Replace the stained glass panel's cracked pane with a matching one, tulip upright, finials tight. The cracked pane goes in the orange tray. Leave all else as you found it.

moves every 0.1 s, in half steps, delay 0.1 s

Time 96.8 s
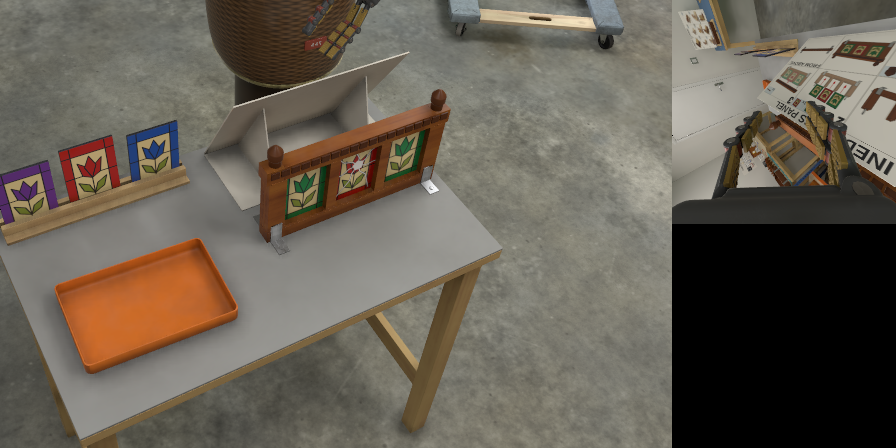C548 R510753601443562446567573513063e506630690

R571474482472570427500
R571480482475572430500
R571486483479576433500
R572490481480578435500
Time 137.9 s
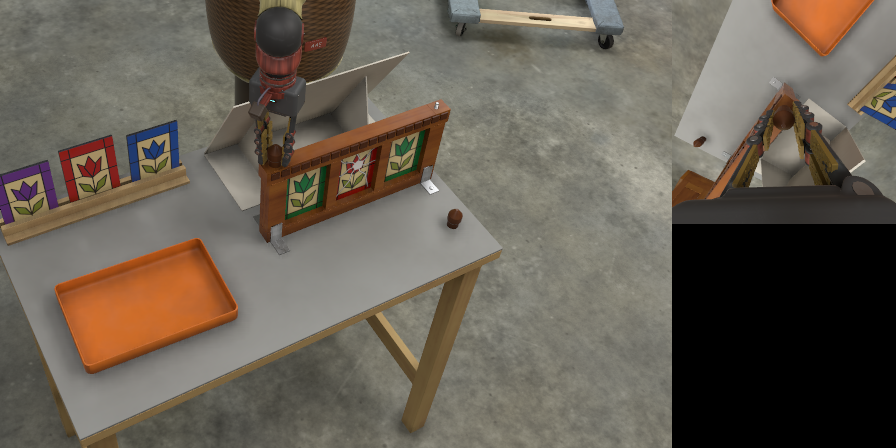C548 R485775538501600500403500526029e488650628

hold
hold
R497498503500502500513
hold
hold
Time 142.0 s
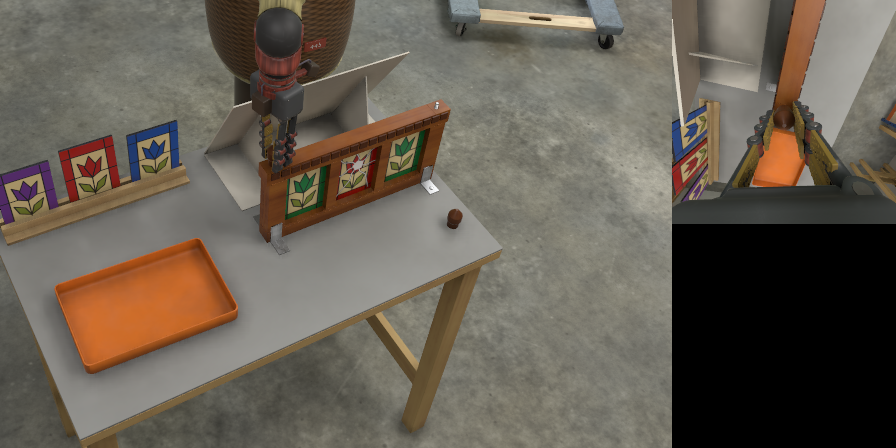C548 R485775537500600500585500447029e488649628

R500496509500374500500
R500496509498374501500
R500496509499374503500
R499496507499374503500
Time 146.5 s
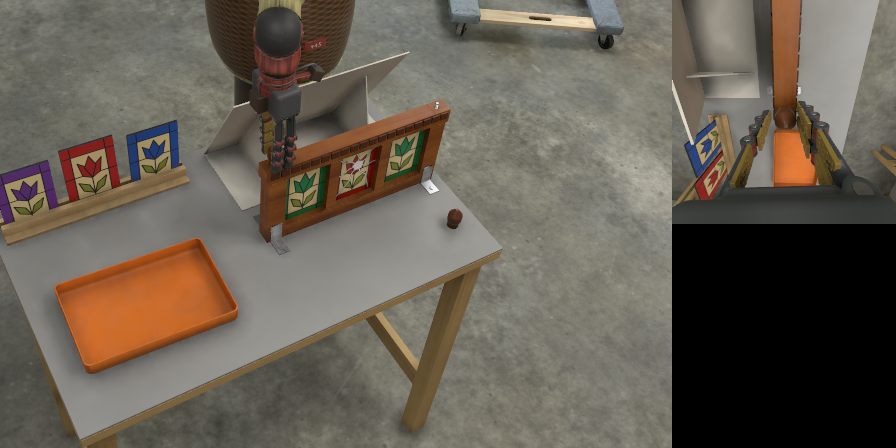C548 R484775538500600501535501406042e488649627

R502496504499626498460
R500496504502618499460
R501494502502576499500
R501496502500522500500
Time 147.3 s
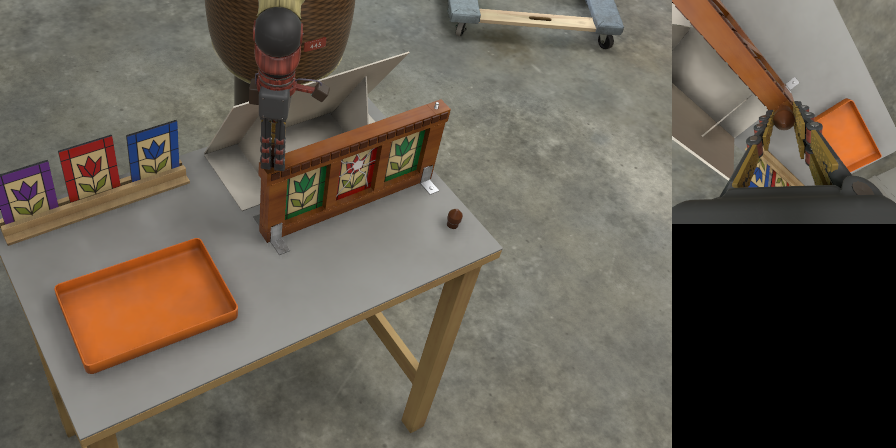C548 R484775538500600500511500401030e488649627

R502496505496374502500
R501496506496374502500
R501496508498374501500
R501496508498374501500
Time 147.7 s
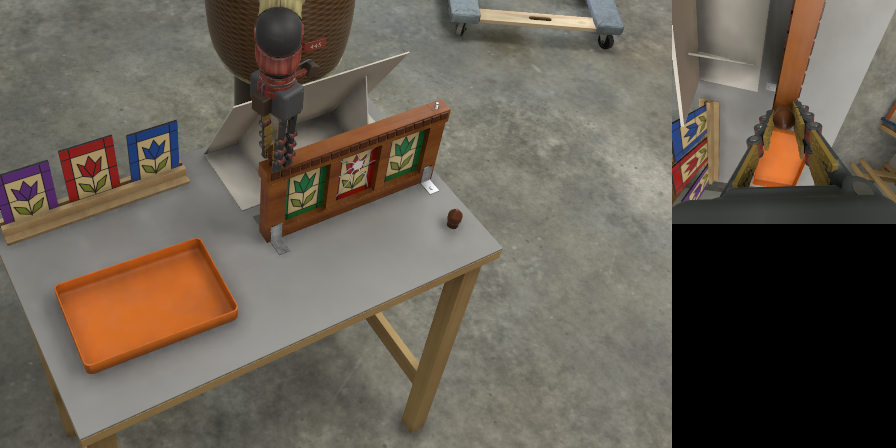C548 R485775537500600500585500447029e488649627

R500496509498374501500
R500496509498374501500
R500496509499374503500
R498496510499374503500
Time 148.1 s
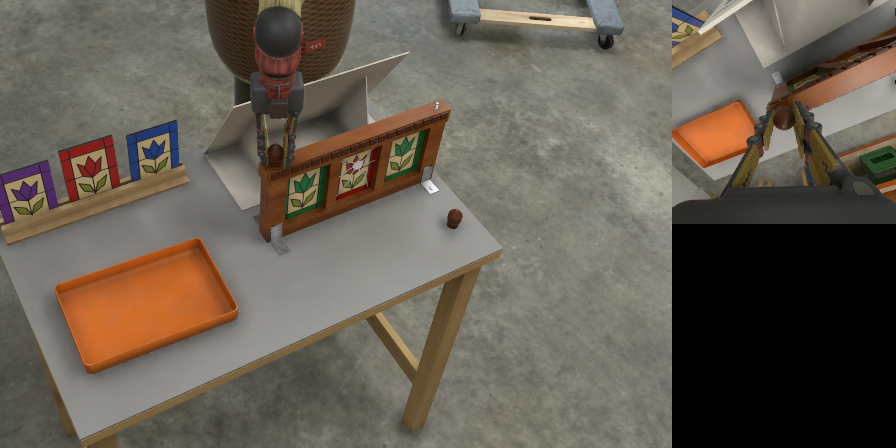C548 R485775537501600499595499533029e487649628

R497496508499374503500
R497496508498374505500
R497496508498374505500
R497496508495374504500
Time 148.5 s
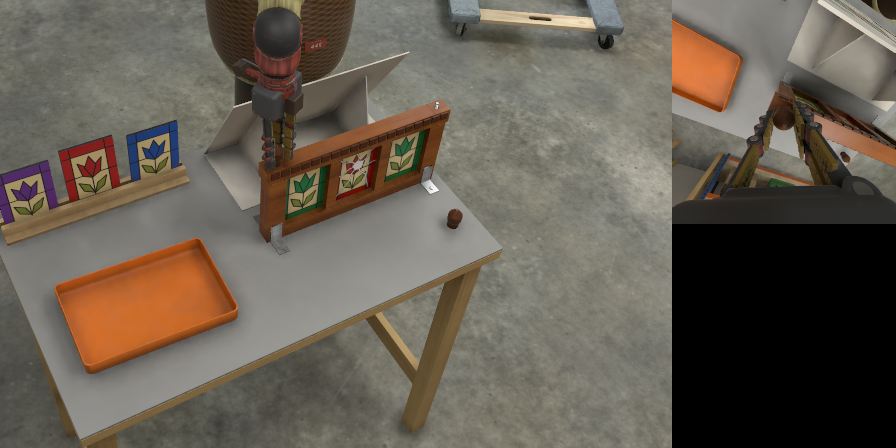C548 R485775538501600501534499594029e488649627

R496496506496374502500
R496496506496374502500
R495496504499374503500
R497496503497374503500
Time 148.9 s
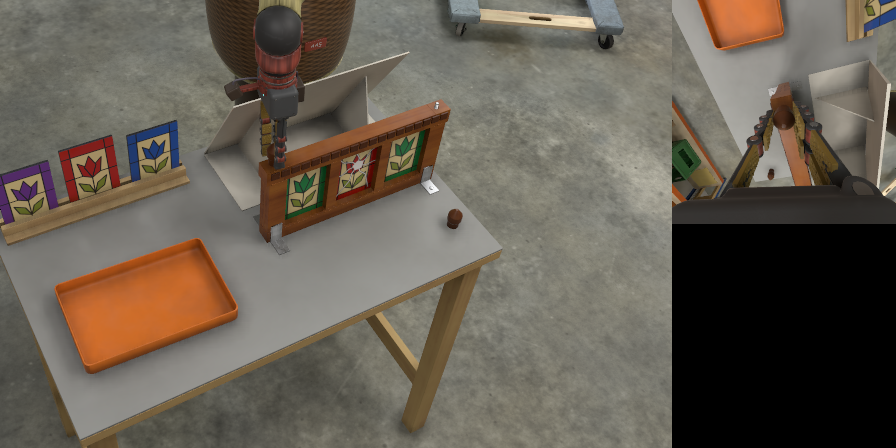C548 R485775538501600500448501585029e487649627

R497496503497374503500
R497496503497384503500
R496492502499424503500
R498488501
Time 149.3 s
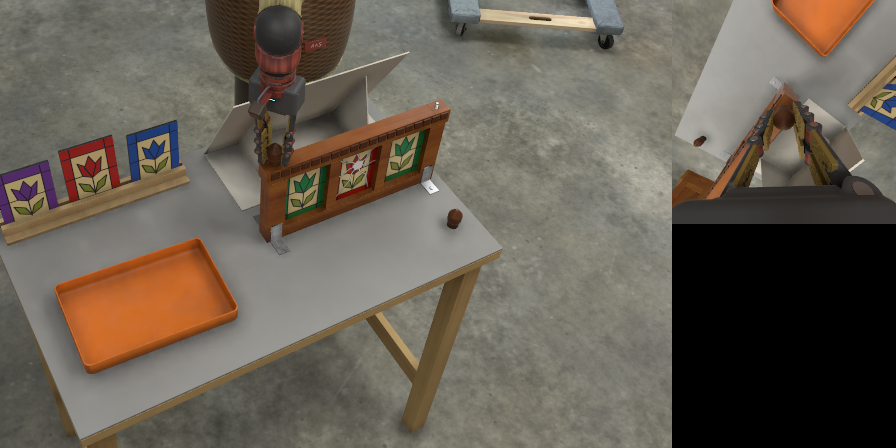C548 R485775538500600500403500523029e488649627

R498488501
R499490503
hold
hold
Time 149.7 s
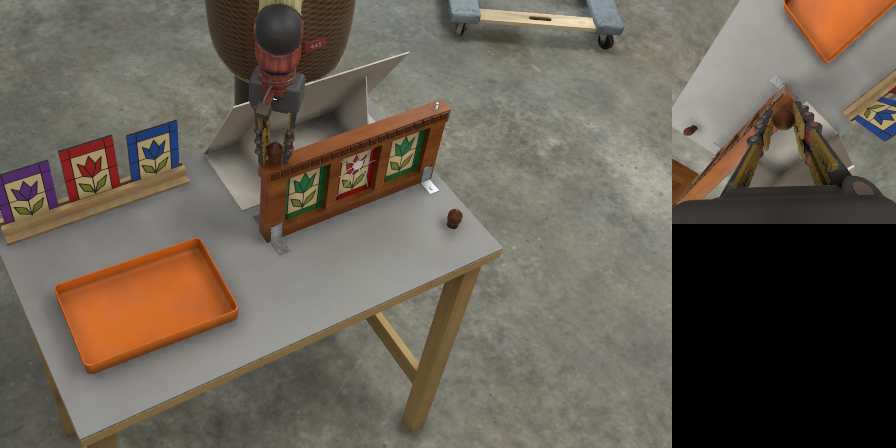C548 R485774538500600500403500523029e488648628

R499474503
R496452502
R488438503500508500500
R475446509500516500500
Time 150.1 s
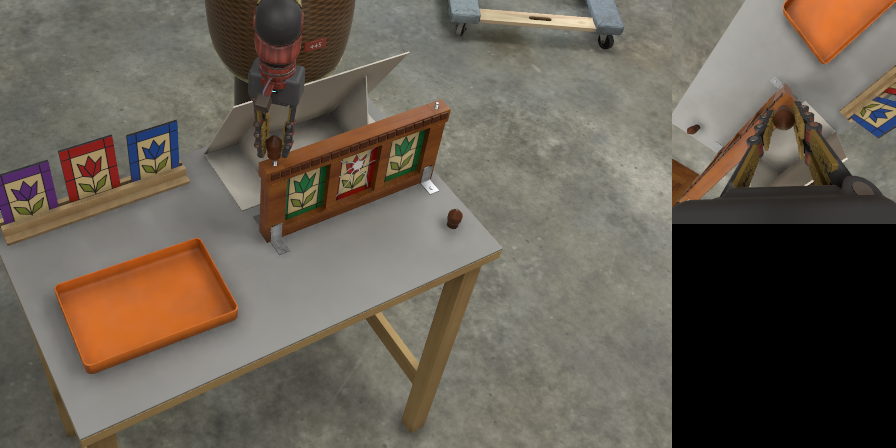C548 R483767538500600500403500525029e487645630

R447470513500534500500
R420500518502550499500
R410526519502558499500
R413540517500560500500
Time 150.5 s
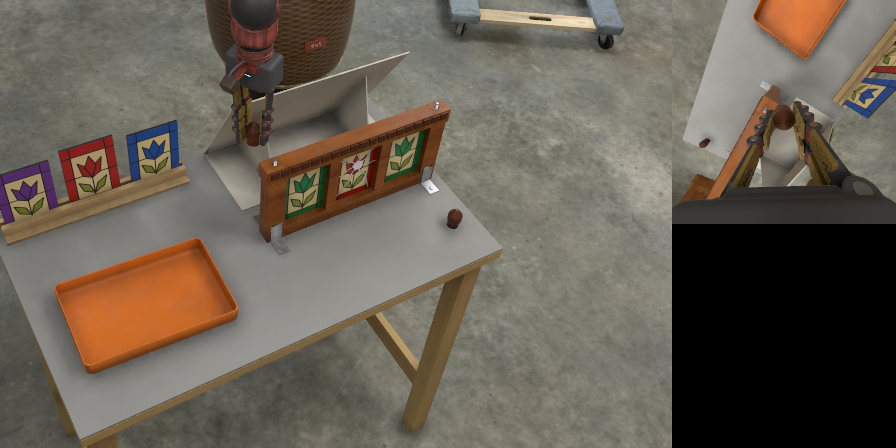C548 R469766541501600500415500553029e481644632

R429558517500562500500
R444572516500564500500
R456584513501564502500
R459592512501562502500
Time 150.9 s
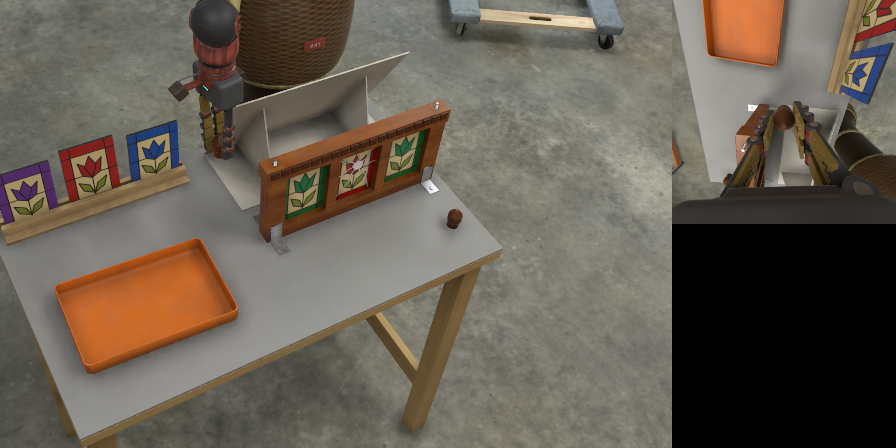C548 R457780543501600501447500585029e474650628

R458594510499562503500
R457594511498562501500
R459592512498562501500
R459594512498560501500
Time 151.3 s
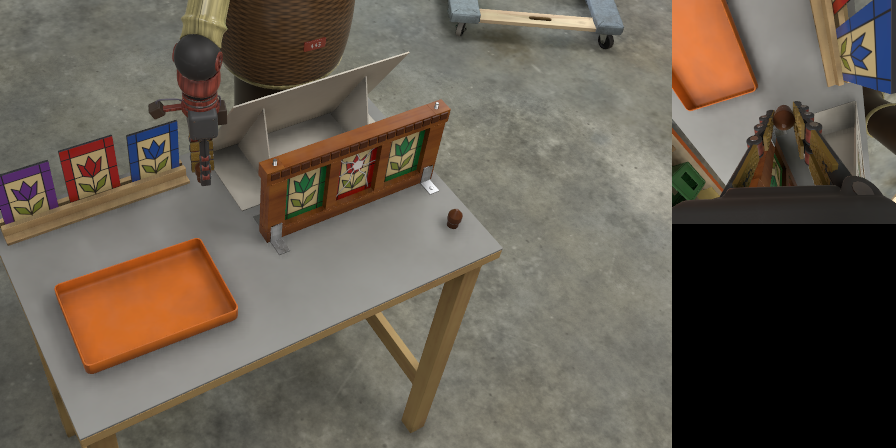C548 R448801545501600501488499599029e468662622

R465590509498554501500
R471590509500544500500
R481580506498528501500
R492568506498516501500
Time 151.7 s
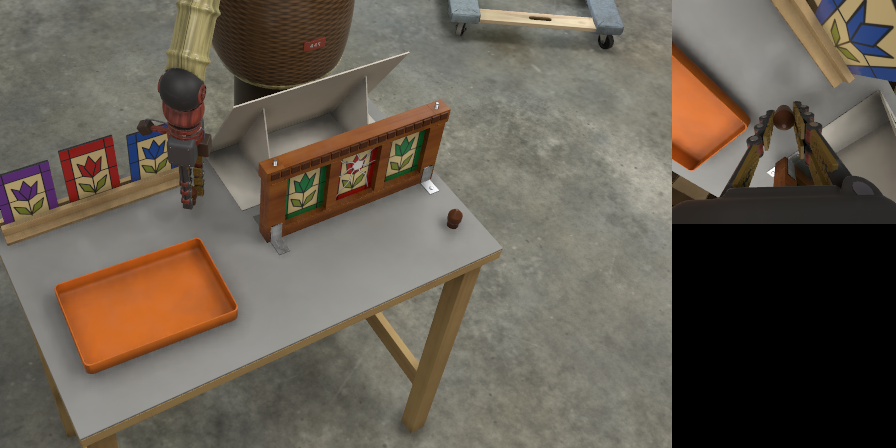C548 R442820546501600501520499598029e463675616

R499546503
R502528504
R501518502
R501516502
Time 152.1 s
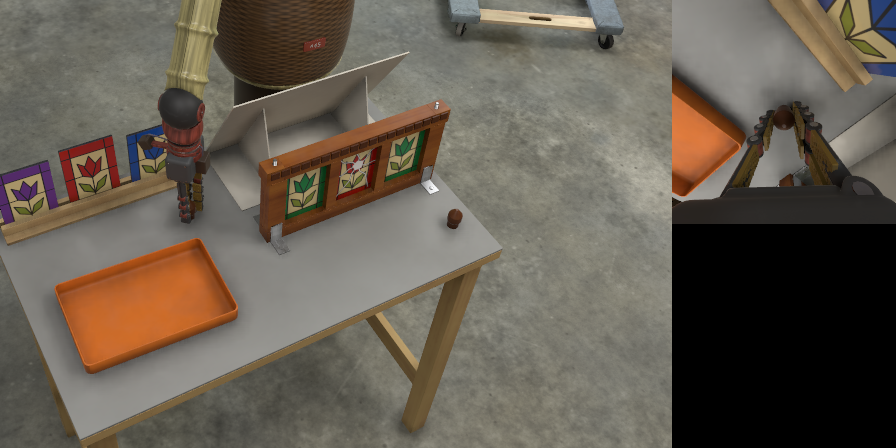C548 R441828546500600500523500597029e462681615

R501510502
hold
hold
R502506504500500500521
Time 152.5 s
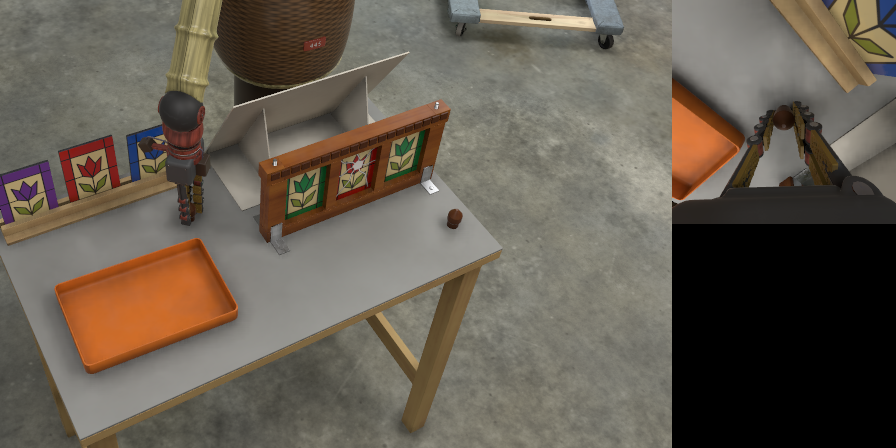C548 R441829546500600500523500597029e462682614

hold
hold
hold
hold
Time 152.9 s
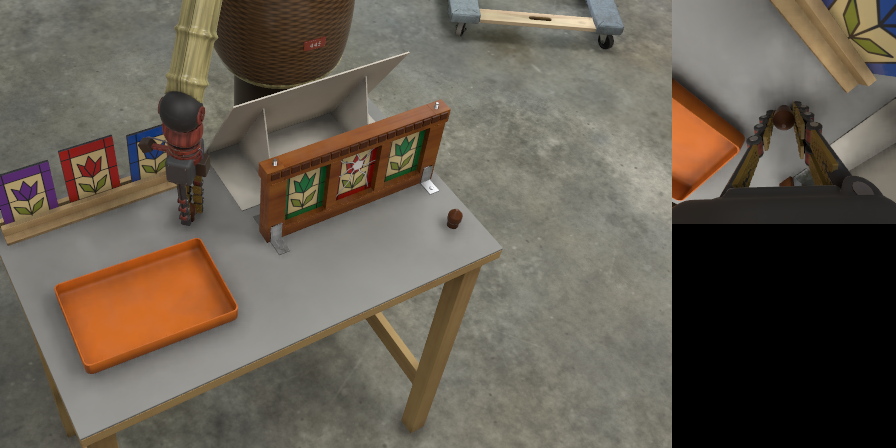C548 R441830546500600501523499597034e462683614

R501496502
hold
hold
hold
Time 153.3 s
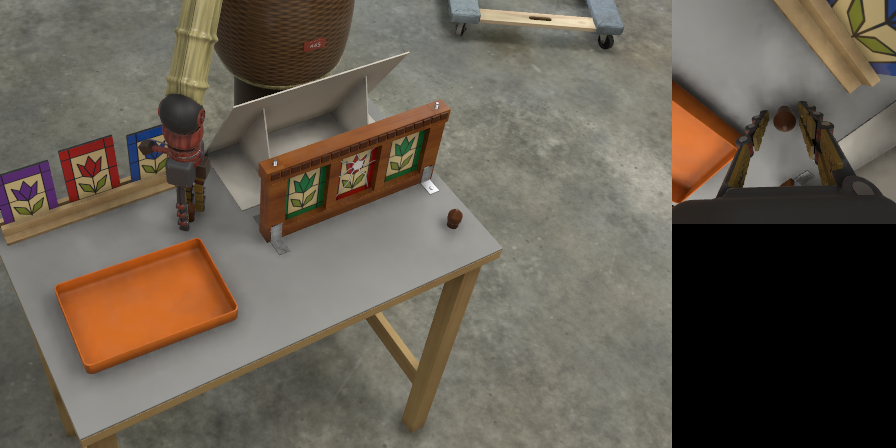C548 R441830546500600501523499597050e462682614

Re502514505
hold
hold
hold
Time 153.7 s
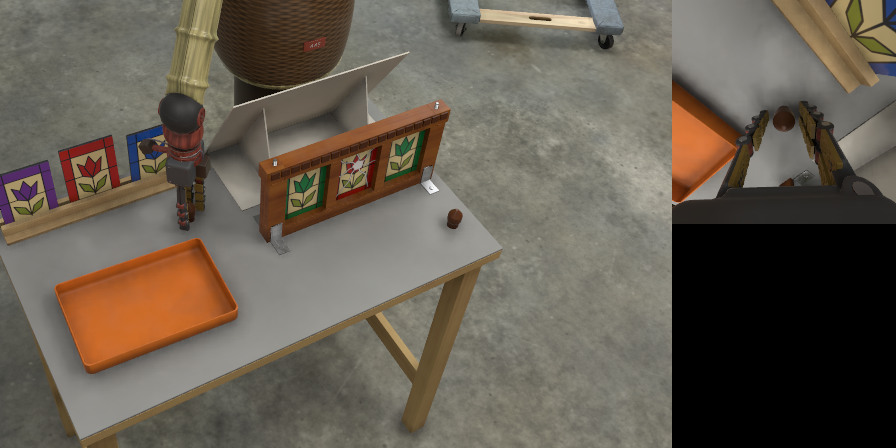C548 R441830546500600500523500597050e463683614

hold
hold
R502494505
R503494507
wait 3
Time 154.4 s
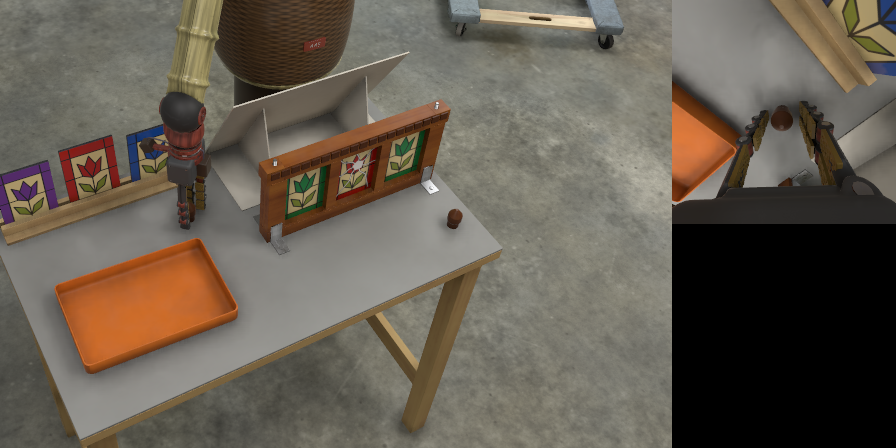C548 R442830547500600500523500597050e463682615

R501480502
R501462502
R501442502
R502430504500500500526
R501408502499498503500
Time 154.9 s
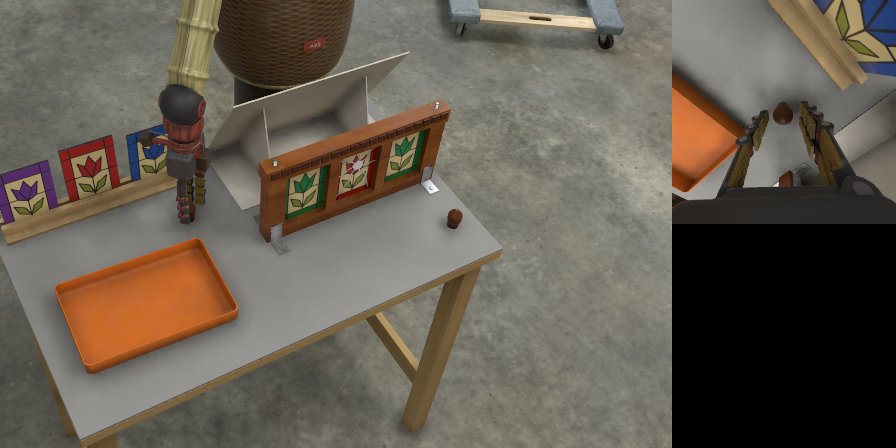C548 R442820547500600500523500597050e463675617

R501392502497496503500
R501382502496492506500
R501380502495488509500
R501380502495486513500
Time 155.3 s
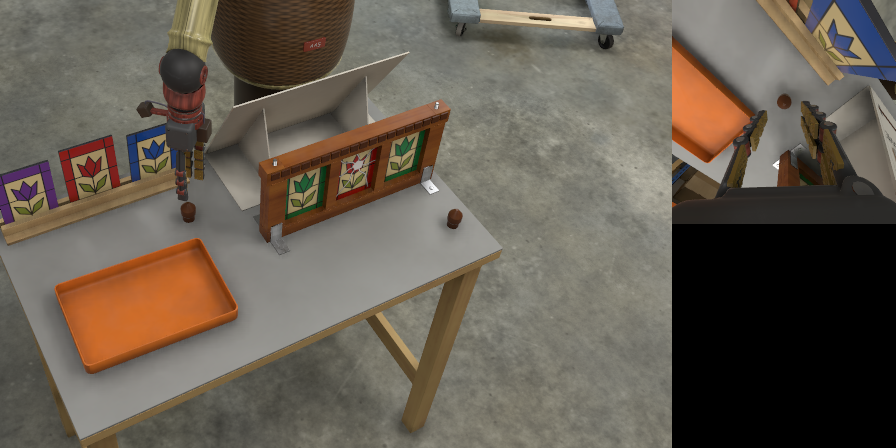C548 R442801547497600497519503598063e467659626

R502382504496486515500
R502384504496486515500
R503386503496486515500
R513394505496484515500
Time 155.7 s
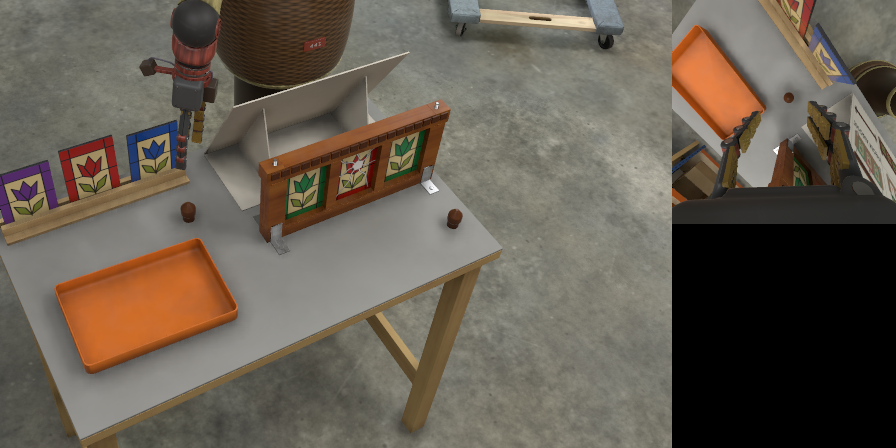C548 R442777547487599492508509599076e472644636

R523404507496484515500
R537418510496486515500
R548428514498486514500
R560442517498486516500
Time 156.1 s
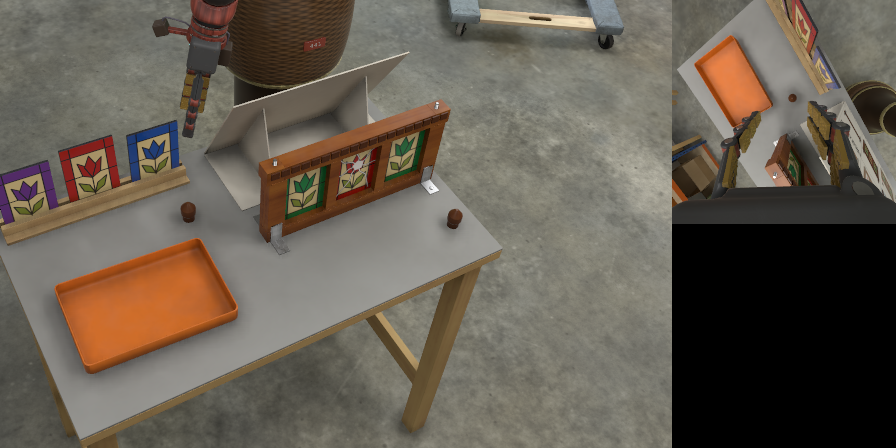C548 R447759548478597487496513599076e479634646

R569452517497486517500
R582466522498486516500
R592474525498486514500
R602486527498486514500
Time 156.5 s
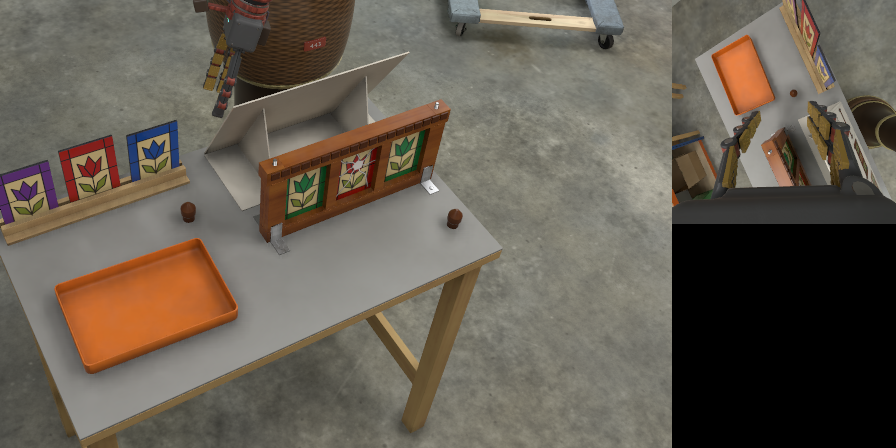C548 R462750551468593482484513598076e489629653

R607494529498486516500
R612496529498488516500
R614498530498488516500
R613496528498486516500
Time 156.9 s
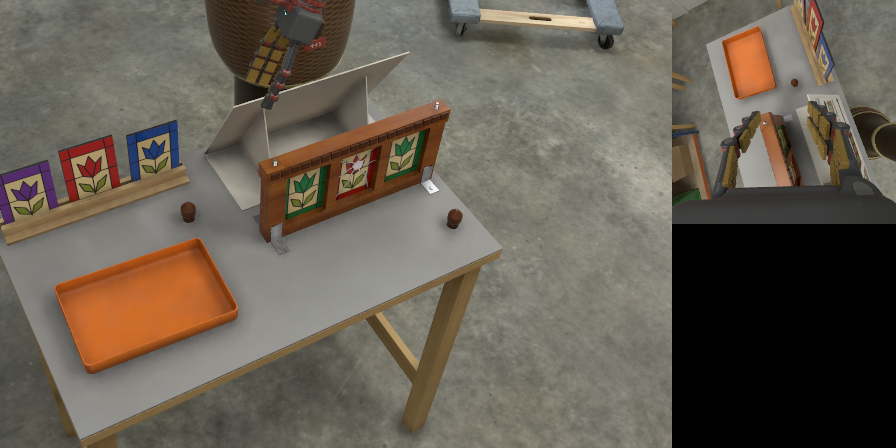C548 R484749556459588477474513596076e500628658

R610502530500486515500
R605510530500488515500
R603520529501488517500
R599534526501488517500
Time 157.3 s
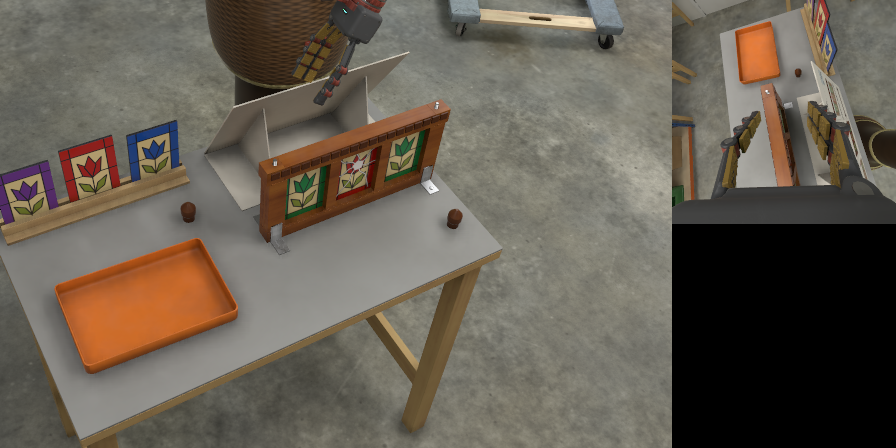C548 R507750561451583472464510593076e511631659

R594544524501488517500
R588558524501488517500
R580566521501488517500
R557570514501490513500
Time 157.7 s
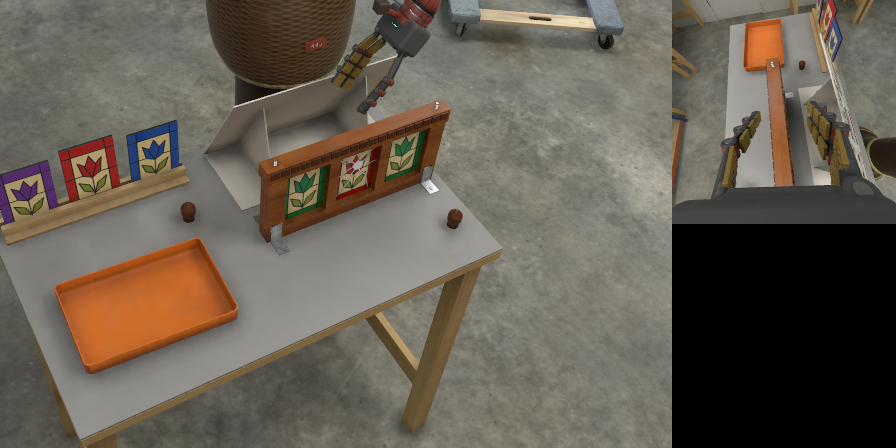C548 R529762565442575468454503589076e526640654

R530566504500494509500
R499564494500496504500
R479562487
R468556483
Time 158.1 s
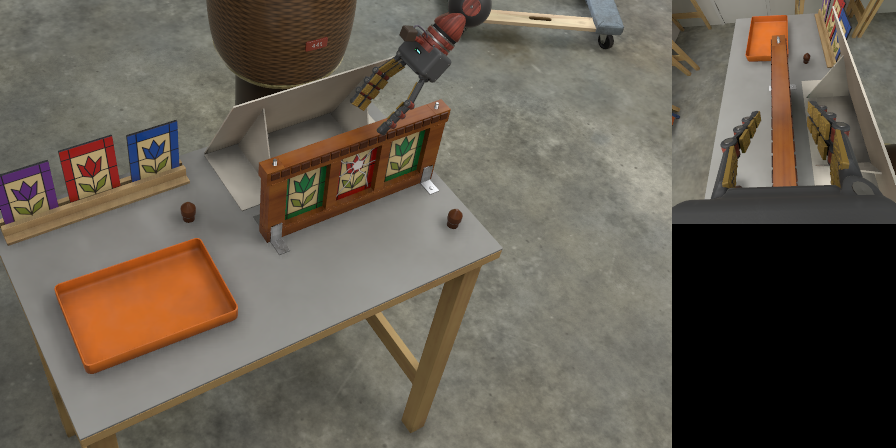C548 R532775565439572466451500587076e533650648

R470544487
R482526493
R491508500
hold
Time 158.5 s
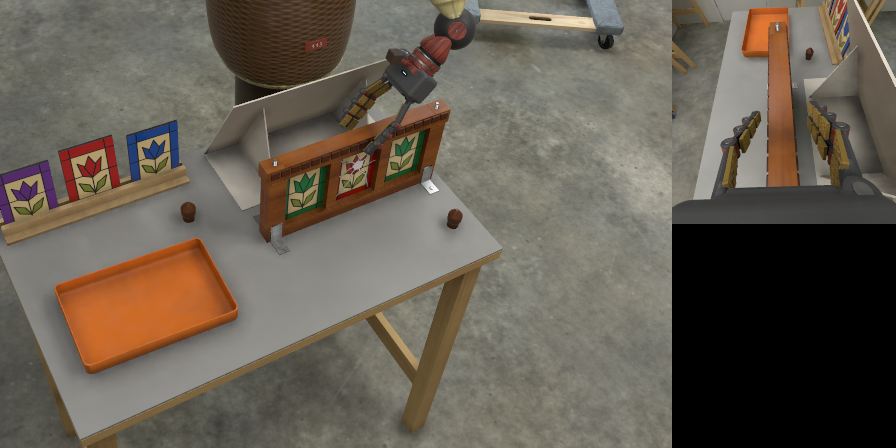C548 R528783562440572466451500587076e532654645

hold
hold
hold
R495498498
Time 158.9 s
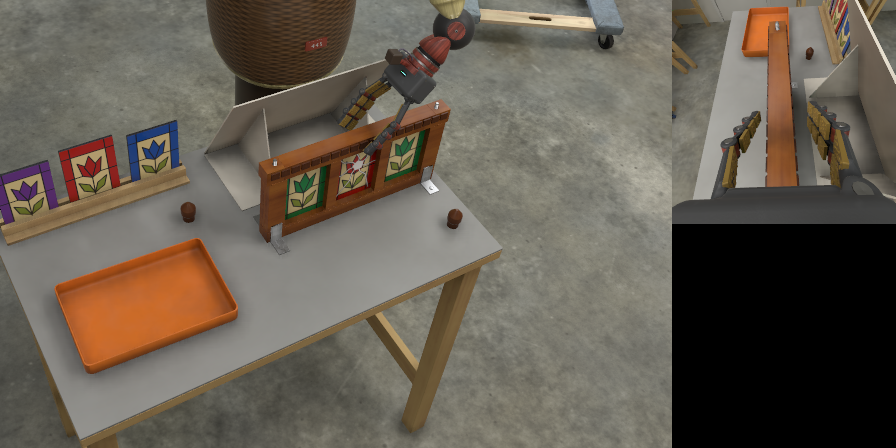C548 R528783563440572466451500587076e532654645

R495498498
R495496498
R496496500
hold
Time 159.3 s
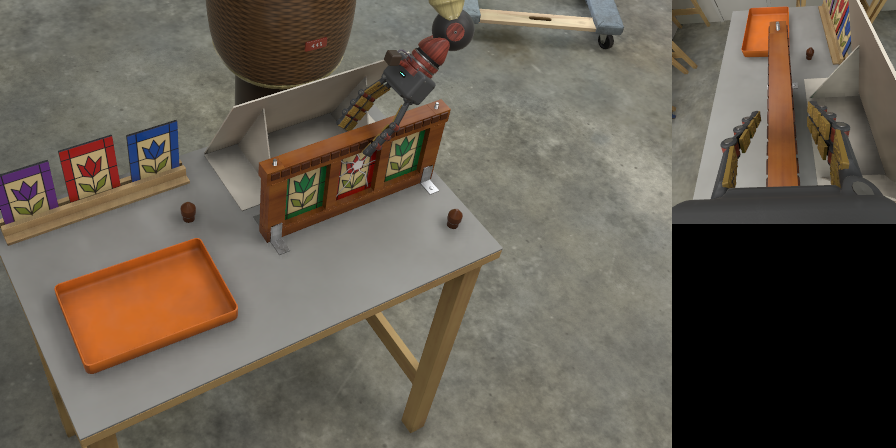C548 R527783562440572466451500587076e532654645

hold
R500496500500498500460
R501496497500498500460
R501496497500498500460
R499498498500500500500
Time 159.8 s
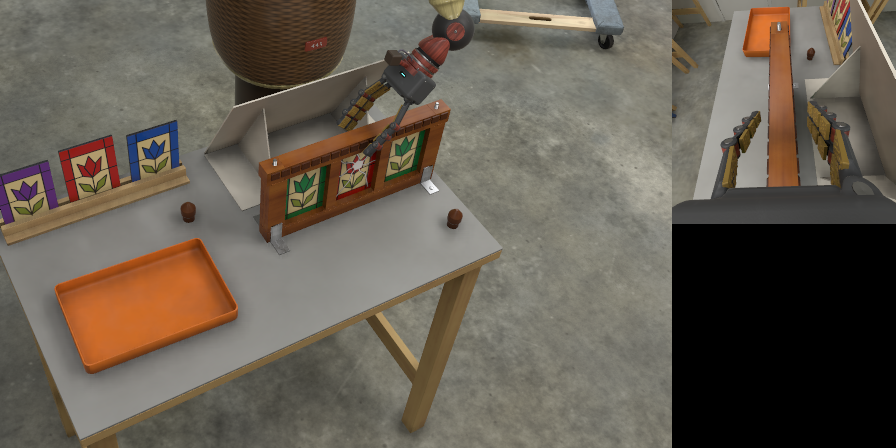C548 R528783561440572465450500587072e532654645

R498498501500500500460
R496498502500500500460
R496496502500500500460
R496496502500500500460
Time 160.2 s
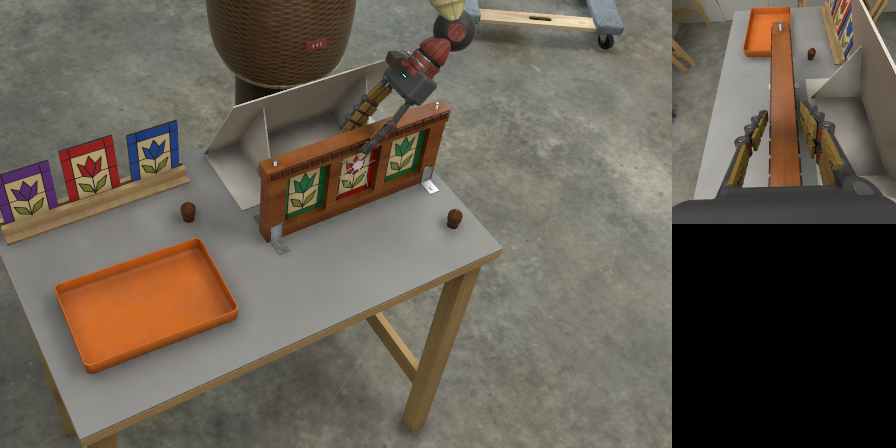C548 R528783561440572465450500587044e532654644

R496496502500500500460
R496496502500500500490
R496496502500500500490
R496496502500500500490
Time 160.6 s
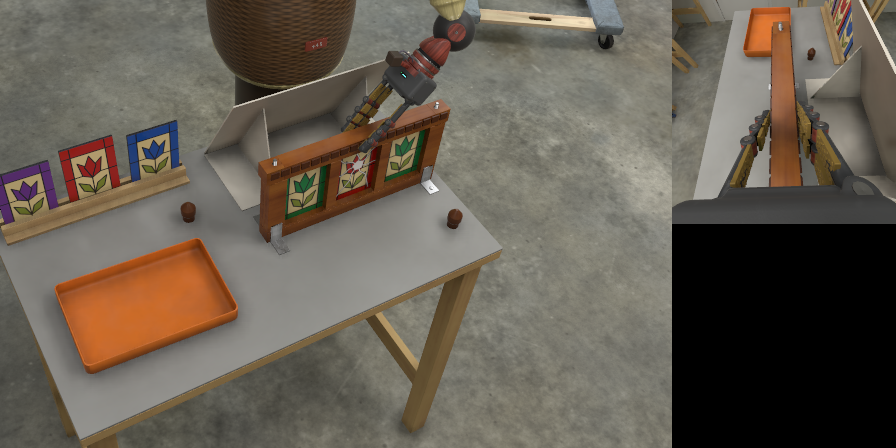C548 R528783561440572465450500587041e532654644

hold
Re496514502
R496486502
R496472502
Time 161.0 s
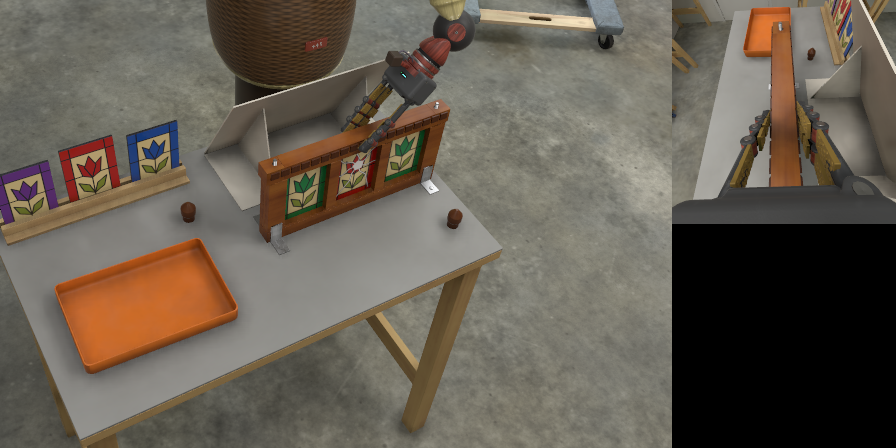C548 R528783561440572465450500587041e532654645

R497460503
R499452503
R499448503
R496446502
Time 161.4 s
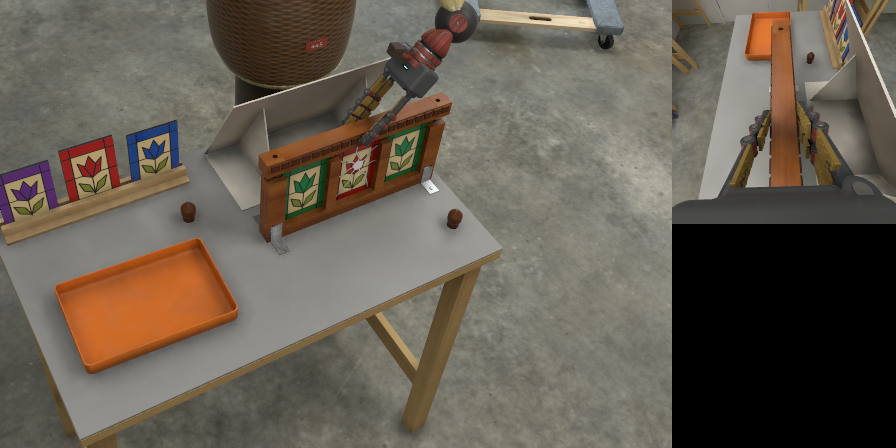C548 R528774561440572465450500587041e530649648

R496448502
R497448499
R498444495
R496442482
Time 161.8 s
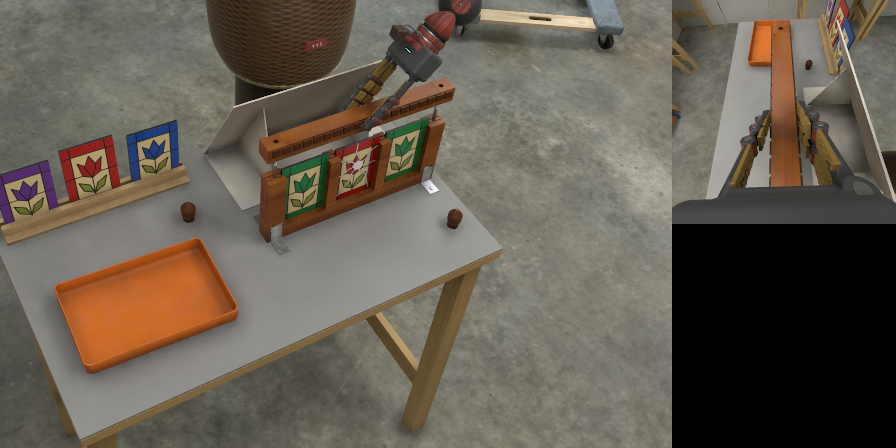C548 R528764561440572466450500587041e527644651

R496456456500496500500
R493478431500494500500
R493514420500494500500
R494548422497492499500
